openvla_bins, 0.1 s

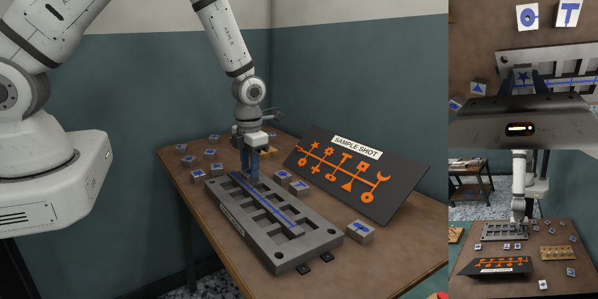R 71 58 721, 5 92 40, 44 34 -83, 40. Base. Camera 400, -4 -92 -40

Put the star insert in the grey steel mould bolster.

128 132 130 128 128 128 69 128 128 128
